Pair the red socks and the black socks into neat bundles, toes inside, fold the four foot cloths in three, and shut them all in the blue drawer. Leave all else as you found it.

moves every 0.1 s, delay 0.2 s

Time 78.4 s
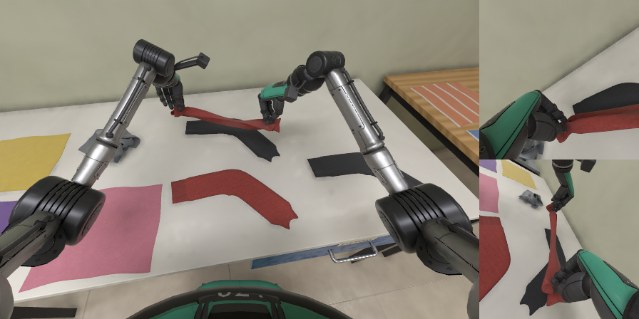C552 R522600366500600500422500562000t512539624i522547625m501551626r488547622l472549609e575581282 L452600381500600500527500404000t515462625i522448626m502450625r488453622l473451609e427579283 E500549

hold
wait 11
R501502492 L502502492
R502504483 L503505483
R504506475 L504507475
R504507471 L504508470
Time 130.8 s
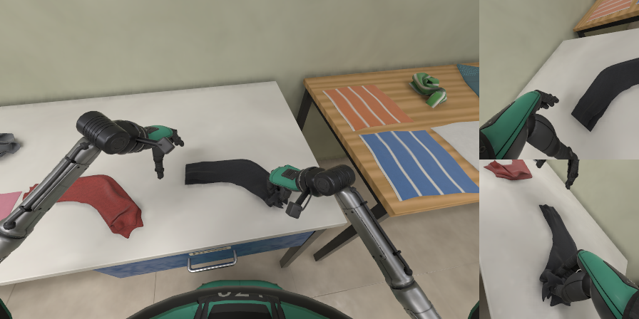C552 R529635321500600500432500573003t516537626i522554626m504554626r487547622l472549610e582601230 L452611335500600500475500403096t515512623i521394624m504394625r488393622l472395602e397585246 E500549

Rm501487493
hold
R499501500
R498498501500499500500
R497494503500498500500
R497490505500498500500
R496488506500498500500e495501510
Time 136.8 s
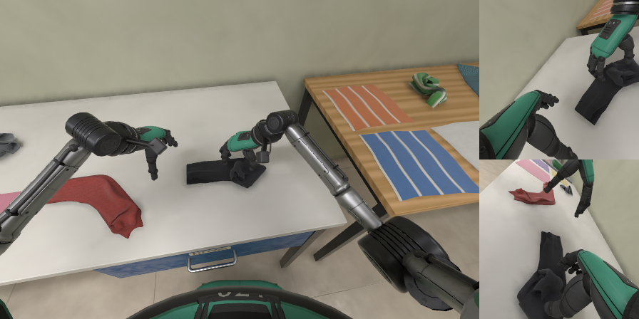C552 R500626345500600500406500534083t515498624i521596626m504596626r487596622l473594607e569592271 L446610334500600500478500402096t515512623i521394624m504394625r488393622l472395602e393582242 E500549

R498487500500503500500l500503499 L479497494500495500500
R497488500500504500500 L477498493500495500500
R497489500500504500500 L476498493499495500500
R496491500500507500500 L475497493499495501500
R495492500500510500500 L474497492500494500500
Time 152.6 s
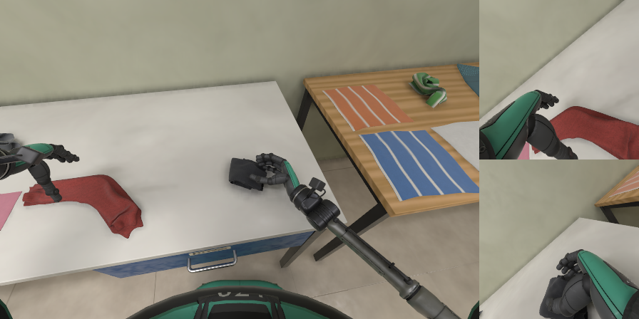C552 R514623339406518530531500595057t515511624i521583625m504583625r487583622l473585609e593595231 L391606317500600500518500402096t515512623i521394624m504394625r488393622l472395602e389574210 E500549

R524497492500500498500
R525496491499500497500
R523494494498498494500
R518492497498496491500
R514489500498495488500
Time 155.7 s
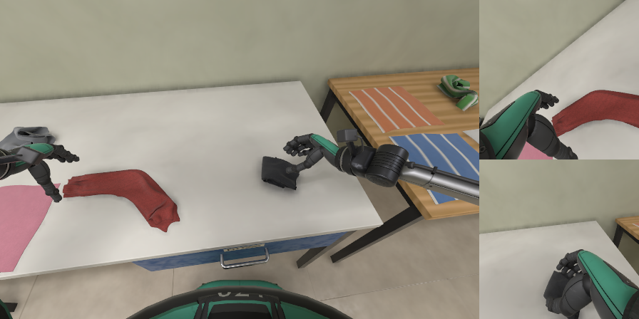C552 R535607335429571506509500600057t515511624i521583625m504583625r487583622l473585609e621552249 L391605317500600500518500402096t515512623i521394624m504394625r488393622l472395602e386574209 E500549

B494556512
B494557512
B494558512
B494558512
B494557512
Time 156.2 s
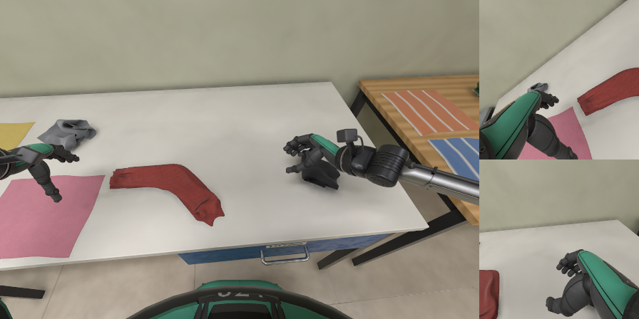C552 R535607335429571506509500600057t515511624i521583625m504583625r487583622l473585609e624552249 L391606317500600500518500402096t515512623i521394624m504394625r488393622l472395602e389574210 E500549

B494555512
B495553511
B495550511
B495547510
B495542509
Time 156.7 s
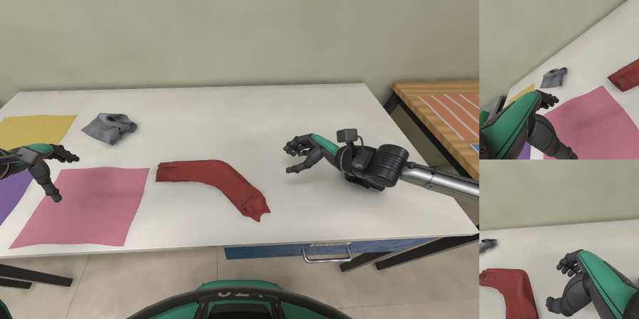C552 R535607335430571506509500600057t515511624i521583625m504583625r487583622l473585609e625552249 L391606317500600500518500402096t515512623i521394624m504394625r488393622l472395602e389574210 E500549

B496538508
B497533507
B498528506
B498522505
B498517504
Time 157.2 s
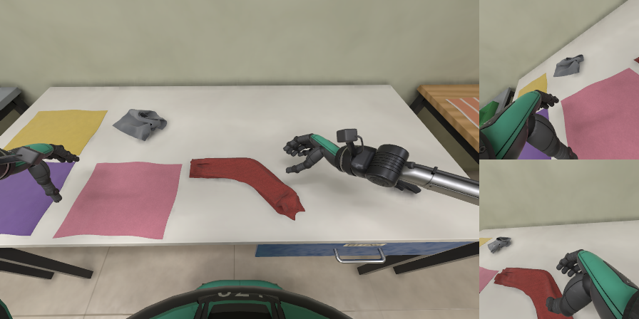C552 R535607335430571506509500600057t515511624i521583625m504583625r487583622l473585609e624552249 L392606317500600500518500402096t515512623i521394624m504394625r488393622l472395602e388574210 E500549

B499510502
B500504501
hold
hold
hold
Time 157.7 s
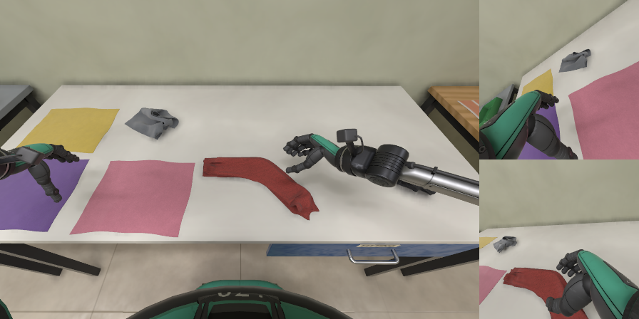C552 R535607335430571506509500600057t515511624i521583625m504583625r487583622l473585609e625552249 L392606317500600500518500402096t515512623i521394624m504394625r488393622l472395602e389574210 E500549

hold
hold
hold
hold
R502500498501498498500
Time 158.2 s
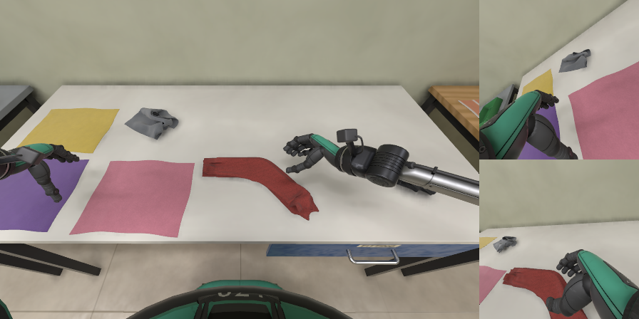C552 R535607335430571506509500600057t515511624i521583625m504583625r487583622l473585609e625552249 L391606317500600500518500402096t515512623i521394624m504394625r488393622l472395602e389574210 E500549

R503499496501495495500
R504499494501493492500
R504500494502492491500
R504502492502491490500
R505503491503490489500
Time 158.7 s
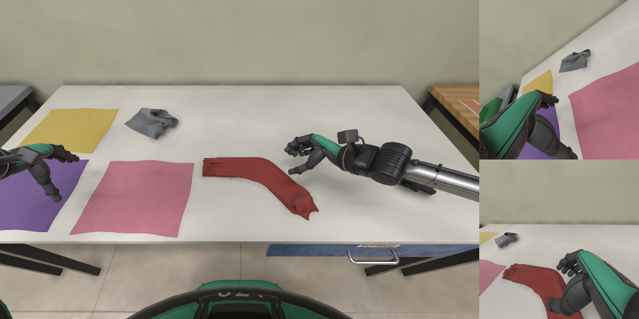C552 R536607333435576503501498600057t515511624i521583625m504583625r487583622l473585609e625549249 L391606317500600500518500402096t515512623i521394624m504394625r488393622l472395602e389574210 E500549

R506505490503489488500
R505507490503488487500
R505509490502487486500
R505510490503487486500
R504512489503487486500
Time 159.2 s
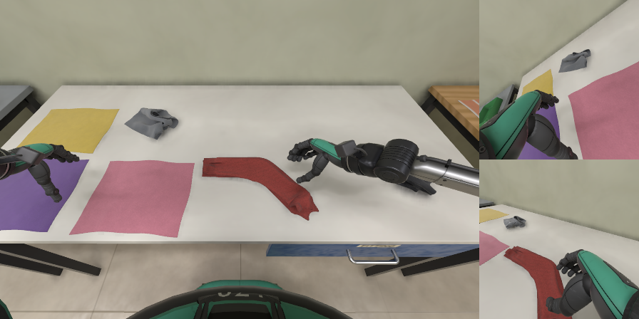C552 R540611328453588496481494598057t515511624i521583625m504583625r487583622l473585609e626547249 L391606317500600500518500402096t515512623i521394624m504394625r488393622l472395602e389574210 E500549

R504514488503488486500
R504514489503488486500
R504515489503488487500
R503516490503488488500
R503517490503489489500
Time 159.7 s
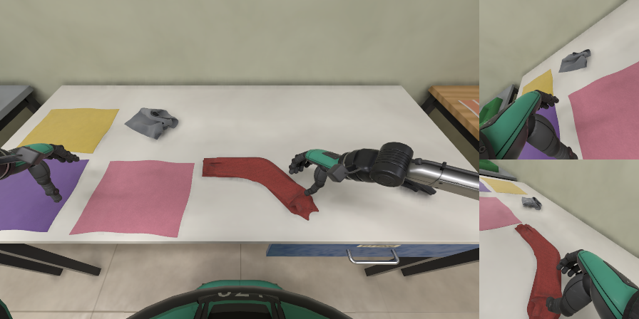C552 R543618322479598494458497591057t515511624i521583625m504583625r487583622l473585609e625548250 L391606317500600500518500402096t515512623i521394624m504394625r488393622l472395602e389574210 E500549

R503520490503490491500
R502523491504490493500
R501523493504491494500
R501520494503493495500
R501512496502496498500
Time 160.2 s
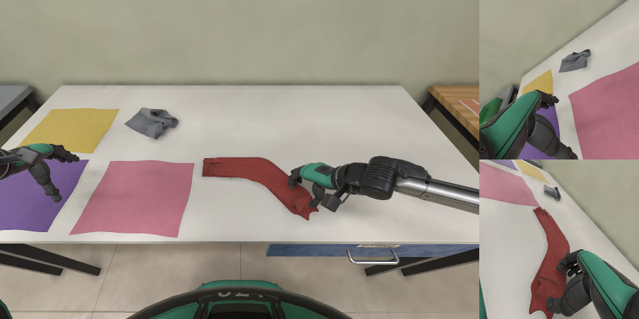C552 R545629317497600498442500581057t515511624i521583625m504583625r487583622l473585609e624551250 L391606317500600500518500402096t515512623i521394624m504394625r488393622l472395602e389574210 E500549

hold
R500500500500500500500
R500500500
hold
R500502500
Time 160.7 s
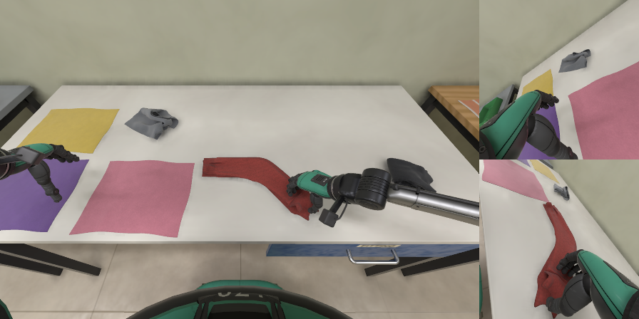C552 R545633316500600500437500578057t515511624i521583625m504583625r487583622l473585609e624553251 L391606317500600500518500402096t515512623i521394624m504394625r488393622l472395602e389574210 E500549

R500505500
R500506500
R500506500
R500504499
hold
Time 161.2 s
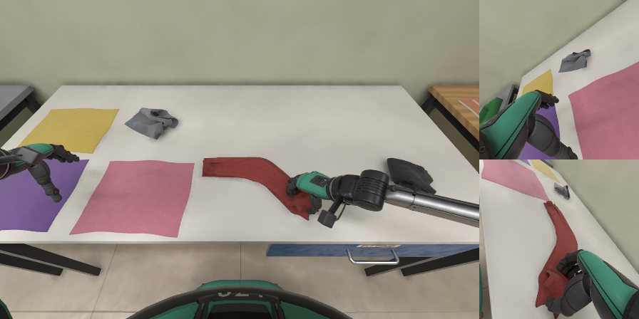C552 R545635317500600500438500578056t515511624i521582625m504582625r487583622l473585609e623554251 L391606317500600500518500402096t515512623i521394624m504394625r488393622l472395602e389574210 E500549

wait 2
Ri500500501
R500502500t500505500i500495500m500495500r500495500l500496500
R499502501i500495500
Rt500505500i500495500r500495500l500497500
R499502501t500504500i500495500m500496500r500495500l500497500
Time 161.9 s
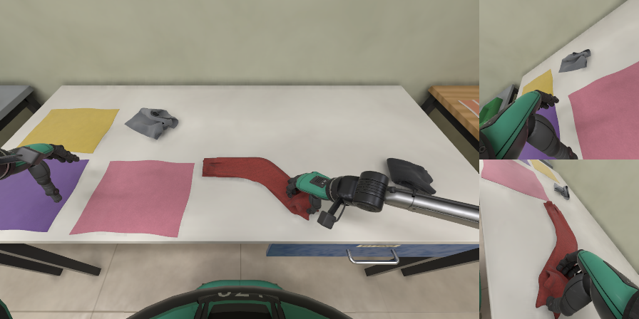C552 R545635317500600501438499578050t515515624i521580625m504579625r487579622l473582610e623554251 L391606317500600500518500402096t515512623i521394624m504394625r488393622l472395602e389574210 E500549

R499502502t500504500i500495500m500496500r500495500l500497500
Rt500504500i500495500m500496501r500495500l500497500
R499502501t500504500i500495500m500496501r500495500l500497500
R499502501t500504500i500495500m500496500r500495500l500497500
R499503502t500504500i500495500m500495500r500495500l500496500
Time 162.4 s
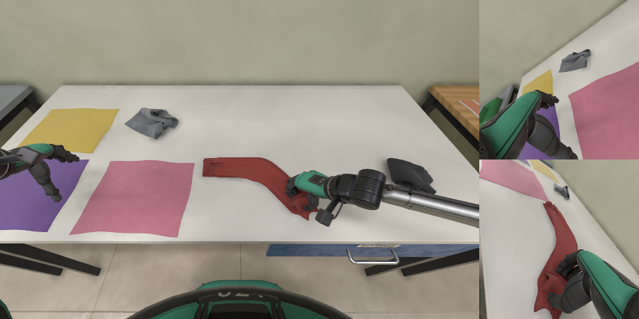C552 R544635318499600501438499578039t515520624i521574625m504574625r487572622l473577610e623555252 L391606317500600500518500402096t515512623i521394624m504394625r488393622l472395602e389574210 E500549

Rt500504500i500495500m500495500r500495500l500496500
R500502501t500504500i500495500m500496500r500495500l500496500
R500502501t500504500i500495500m500496500r500495500l500496500
R499503501t500504500i500494500m500496500r500494500l500495500
R499503501t499505500i500494500m500496501r500494500l500495500
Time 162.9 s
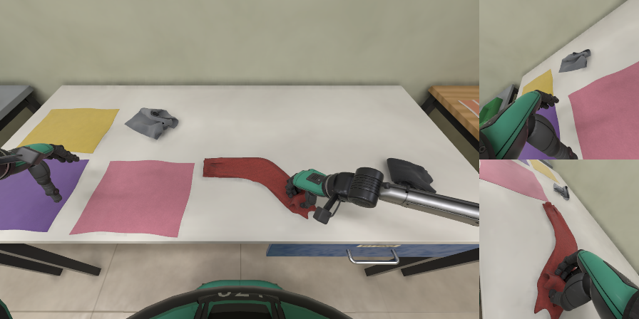C552 R544635319499600501437499578026t516526624i521567626m504567625r487564622l472571610e622555253 L391606317500600500518500402096t515512623i521394624m504394625r488393622l472395602e389574210 E500549

R500503501t499505500i500494500m500496501r500494500l500495500
R500503501t500505500i501494500m500496501r500494500l500494500
R500503501t500505500i500493500m500495500r500494500l500494500
R500503501t500505500i500493500m500495500r500494500l500494500
R500503501t500506500i500493499m500495500r500494499l500494500
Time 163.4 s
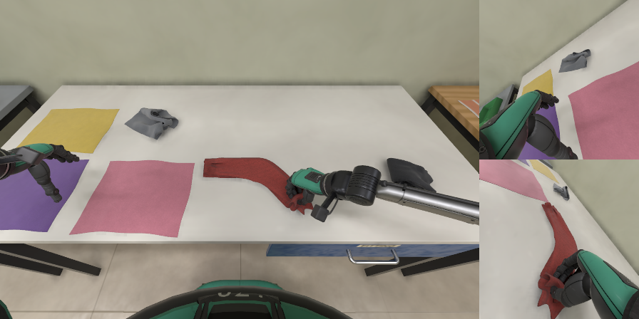C552 R543635320499600501437499578012t515533625i521559626m504560625r487554622l472562610e622556254 L391606317500600500518500402096t515512623i521394624m504394625r488393622l472395602e389574210 E500549

R500503502t500506500i500492499m500495500r500494499l500494500
R500503501t500507499i500493499m500495500l500494500
R500503500t500505499i500493499m500495500l501494500
Rt500504499i500497499m500494500l501494499
Rt500508498i500496499m500498499
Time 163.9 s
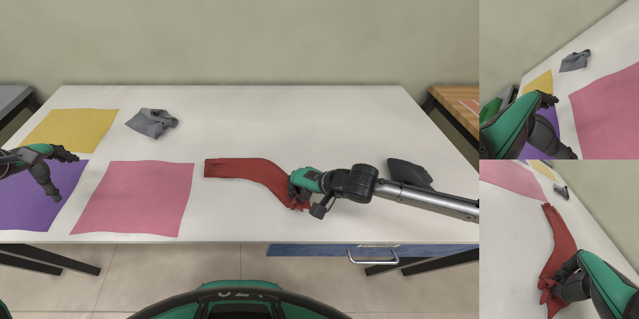C552 R542635321500600501437499578004t515534626i521551626m504553626r487547621l472552610e621557255 L391606317500600500518500402096t515512623i521394624m504394625r488393622l472395602e389574210 E500549

Rt502523492i499489496m501496497
Rt504537484i498482492m501492495
Rt505545476i497476488m501489494
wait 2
R500497503499499500500
R498490506500498500500
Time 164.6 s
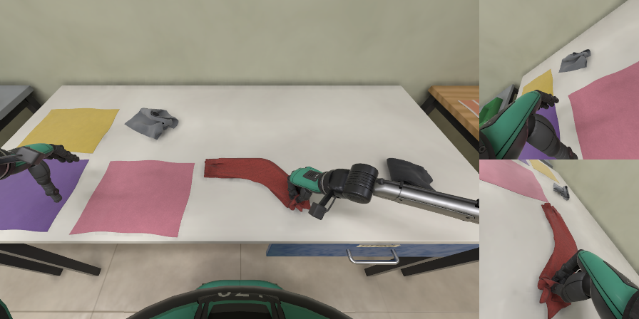C552 R542635321500600500437500578001t515536625i521551626m503553625r487547621l473549609e621557255 L391606317500600500518500402096t515512623i521394624m504394625r488393622l472395602e389574210 E500549

R495485508500497500500m502488494
R493483508500497500500e499494509
R492483510500496500500
R492484511500495500500
R491485512500493500500
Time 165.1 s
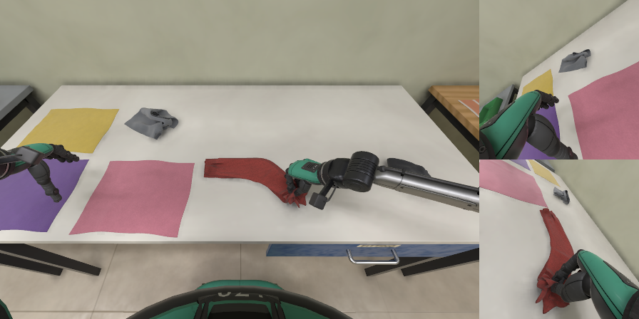C552 R539628324500600500434500575001t515536625i521552626m506553626r487547621l473549609e621554258 L391605317500600500518500402096t515512623i521394624m504394625r488393622l472395602e389574210 E500549

R489486512500492500500
R488488513500492500500
R487489513500492500500
R488491512500493500500
R488493510500494500500
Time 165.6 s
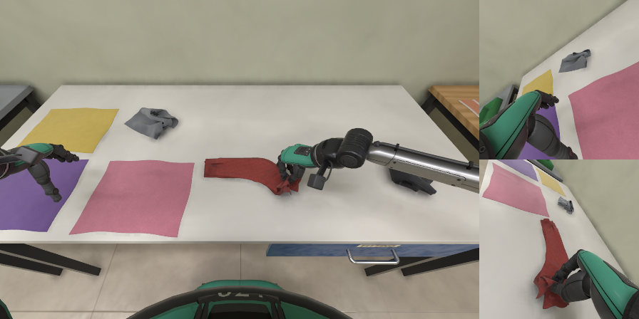C552 R534621331500600500424500565001t516536625i521552626m507553626r487547621l473549609e617555265 L391605317500600500518500402096t515512623i521394624m504394625r488393622l472395602e389574210 E500549

R493496506
hold
hold
hold
hold
hold
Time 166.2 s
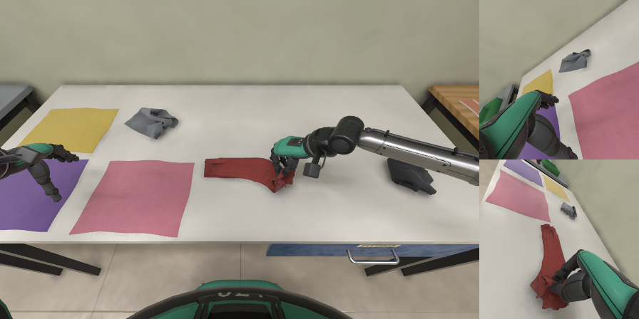C552 R530619333500600500421500561001t516537625i521552626m507553626r487547621l473549609e615555268 L391605317500600500518500402096t515512623i521394624m504394625r488393622l472395602e389574210 E500549

R495501504500497500500
R490501508500495500500
R486502511500493500500
R485504512500492500500
R485506512500492501500
R485507511501492501500
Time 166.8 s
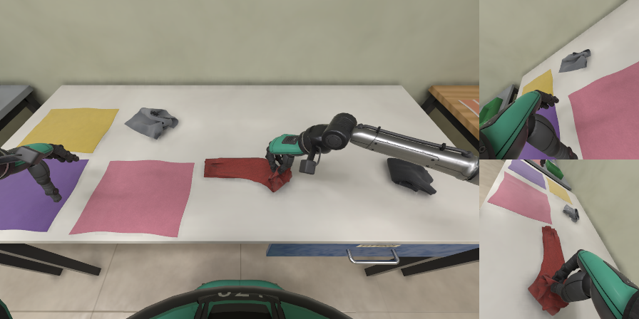C552 R526620337500600500416501555001t516537625i521552626m507553626r487547621l473549609e610557273 L391605317500600500518500402096t515512623i521394624m504394625r488393622l472395602e389574210 E500549

R486509510501493500500
R487511509500494500500
R489513508500496500500
R490514506500496500500
R491514505500497500500
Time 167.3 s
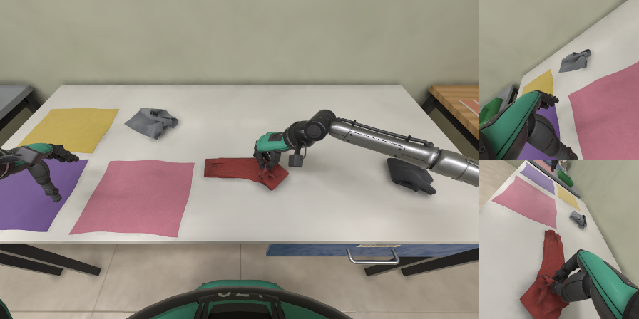C552 R519625342500600500410500544001t516537625i521552626m507553626r487547621l473549609e603561280 L391605317500600500518500402096t515512623i521394624m504394625r488393622l472395602e389574210 E500549

R493513504500497500500
R496508502
R499503500
hold
hold
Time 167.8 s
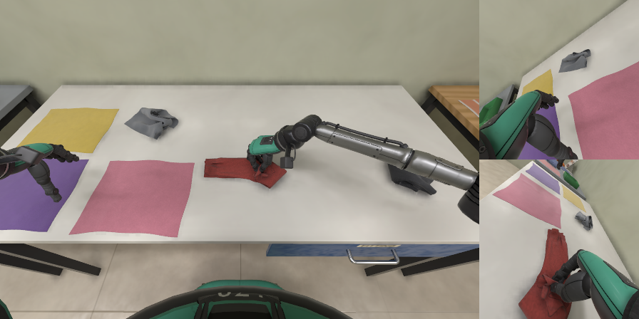C552 R515631344500600499408500539001t516537625i521552626m507553626r487547621l473549609e598564282 L391605317500600500518500402096t515512623i521394624m504394625r488393622l472395602e389574210 E500549

Rt504542477m498489494r500501500l500501501
Rt502529486i499487494m498496496r499508501l498507502
R500499500t500502497i500507499m499512499r499518502l497517502
Rt499481500i500521499m500521500r499524501l499523500
Rt499477500i499520499r500521500l502521499
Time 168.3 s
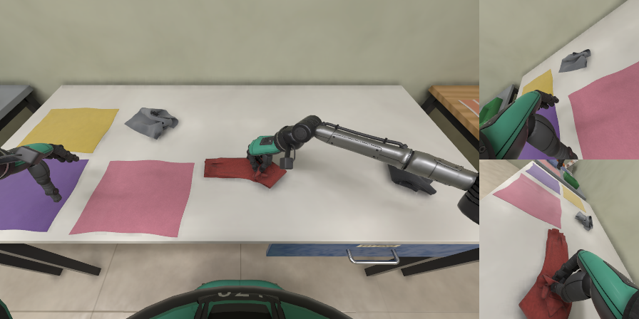C552 R515631344500600500408500540002t516538625i522554627m504554625r487552622l471553610e598564282 L391605317500600500518500402096t515512623i521394624m504394625r488393622l472395602e389574210 E500549

Rt499479500i499517499m500513500r501512499
Rt500492500i500507500m500505500r501506499l501506499
Rt500499500i500502500r501502499
hold
Ri500499500
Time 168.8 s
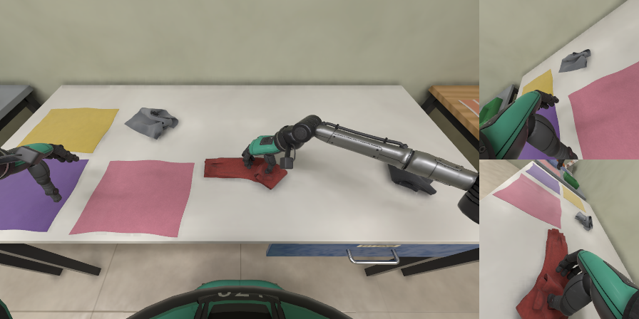C552 R515631344500600500408500539046t515516624i521577625m504576625r487576622l472578610e598564282 L391605317500600500518500402096t515512623i521394624m504394625r488393622l472395602e389574210 E500549

R500499500
hold
hold
R501499500
R501498500
R500498500
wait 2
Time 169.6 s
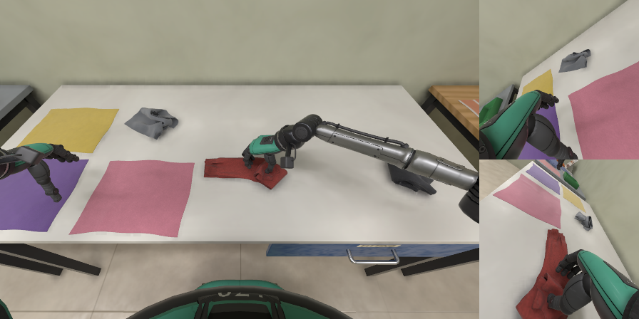C552 R515630344500600500408500539044t515517624i521576625m504576625r487577621l472578609e599564282 L391605317500600500518500402096t515512623i521394624m504394625r488393622l472395602e389574210 E500549

hold
R499490500500503500500t500497500i500503500m500503500r500503500l500504500
R498481501500506500500t500492500i500509500m500509500r500509500l500509500e505490501
R497475501501508500500t500492500l501508500
R495476501500509500500
R493483501500511500500
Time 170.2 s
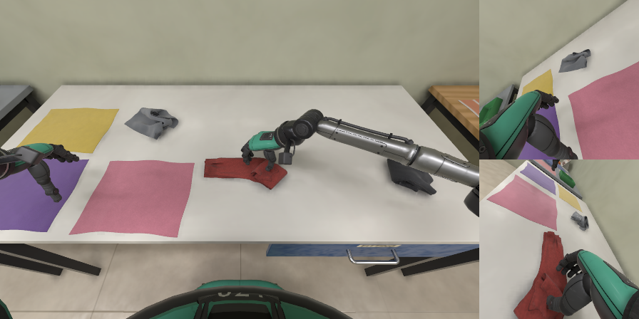C552 R514623345500600500412500547060t515510624i521584625m504584625r487585621l472587609e600561282 L391606317500600500518500402096t515512623i521394624m504394625r488393622l472395602e389574210 E500549

R490491502500513500500
R487497502500516500500
R484498502500517499500
R480498502500518499500
R476498502500518500500
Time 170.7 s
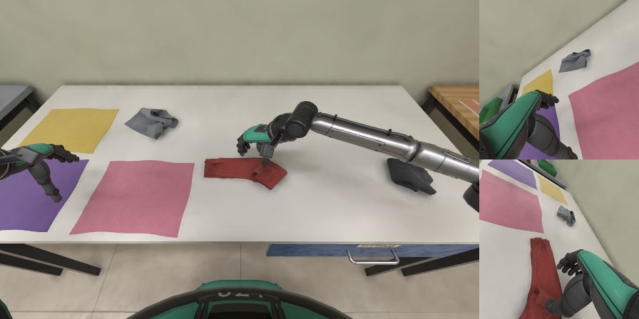C552 R509619345500600500426500567062t515509624i521585625m504585625r487586621l473587609e598561284 L391606317500600500518500402096t515512623i521394624m504394625r488393622l472395602e389574210 E500549

R474499503501519500500
R473499503501519500500
R472499503500519500500e470508512
R471499502500519500500
R473499502501518499500
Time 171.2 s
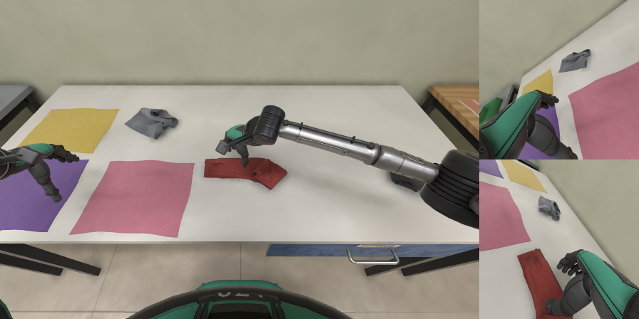C552 R494618347500600499455501590062t515509624i521585625m504585625r487586621l473587609e585567289 L391606317500600500518500402096t515512623i521394624m504394625r488393622l472395602e389574210 E500549

R474500501501517500500
R476505501501516500500
R478511501500516500500
R481517500500514499500
R483520500500512499500
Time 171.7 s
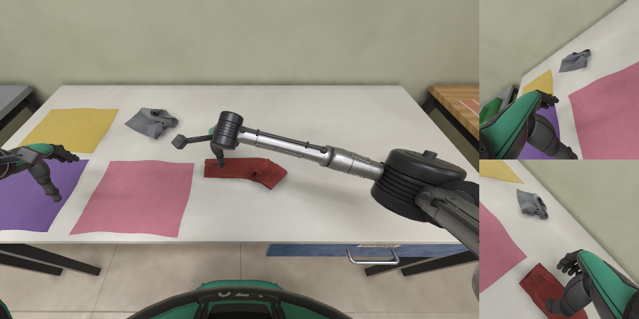C552 R482621348500600500482500598062t515509624i521585625m504585625r487586621l473587609e567571292 L391606317500600500518500402096t515512623i521394624m504394625r488393622l472395602e389574210 E500549

R485520500501510500500
R487516500501508500500
R493509500500505500500
R498503500e496498501
hold
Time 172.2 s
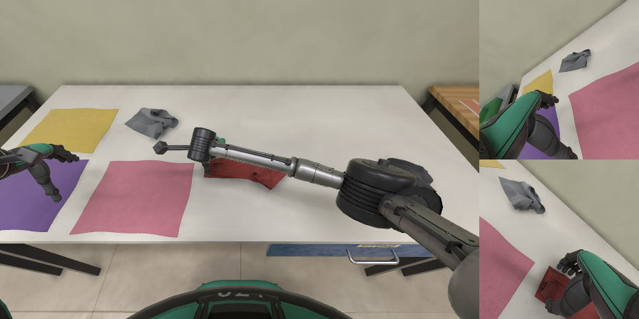C552 R475629348500600499499501600062t515509624i521585625m504585625r487586621l473587609e555575291 L391606317500600500518500402096t515512623i521394624m504394625r488393622l472395602e389574210 E500549

hold
R500503500
R500507501
R500510502
R500509502
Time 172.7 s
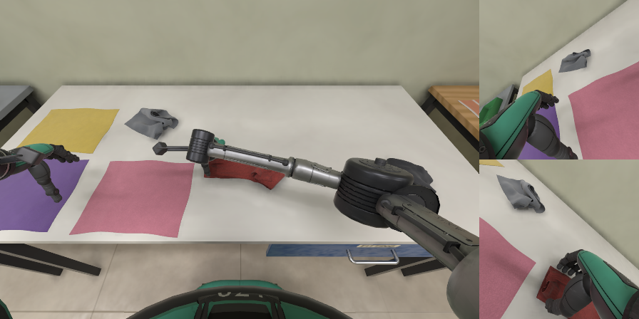C552 R475631348500600500499500600062t515509624i521585625m504585625r487586621l473587609e555575291 L391606317500600500518500402096t515512623i521394624m504394625r488393622l472395602e389574210 E500549

R500505501
hold
hold
R501502500
R501505500
R500506500
